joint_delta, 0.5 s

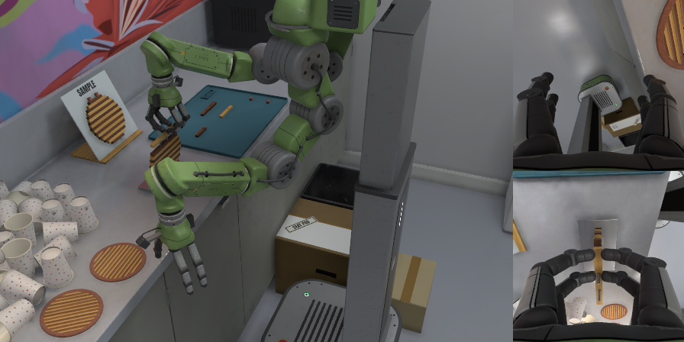R joints -38 21 63 28 121 147 -21, 501 125 151, 0 -1 -100, -100 0 0, 6, tips 19 -11 130, 18 11 131, -18 11 131, -18 -12 131. L joints 62 -24 65 73 118 151 -154, 251 518 43, 0 0 -100, 87 -50 0, 126, tips 18 74 147, 18 -74 147, -18 -74 147, -18 74 147. Torso joints 776. Base. Camera -308 1288 940, 34 -75 -56, -92 -40 -3

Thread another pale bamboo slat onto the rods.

R500490491510520475520503t500497500i500502500m500502500r500499500 L500497509496495507494500 T497 B500500500
